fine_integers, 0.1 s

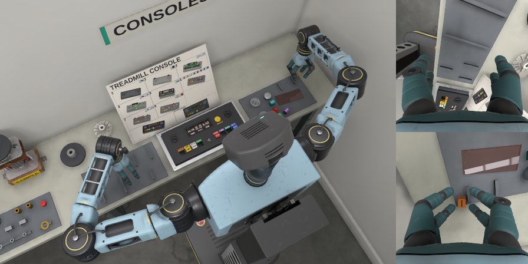R 442 -519 61, -20 4 -98, 20 98 0, 27, tips 19 -22 131, 19 21 131, -19 21 131, -19 -21 131. L 367 342 131, 0 0 -100, 96 28 0, 112, tips 19 66 131, 19 -66 131, -19 -66 131, -19 66 131. Base. Camera -118 263 1435, 34 -17 -92, -45 -89 0
44177,-51893,6082,-2932,-29184,-258,2684,1868,-2179,13118,1857,2125,13121,-1857,2138,13123,-1857,-2147,13122,36706,34237,13056,-18790,-25146,-14,11170,1862,6611,13121,1857,-6564,13128,-1857,-6566,13129,-1857,6591,13096,0,0,0

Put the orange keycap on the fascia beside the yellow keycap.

44083,-51827,4608,-2930,-29183,-264,2665,1868,-2177,13169,1857,2124,13148,-1857,2137,13150,-1857,-2159,13148,36694,34236,13059,-18790,-25147,-13,11170,1858,6570,13149,1857,-6599,13171,-1857,-6601,13171,-1857,6497,13152,1,2,-2
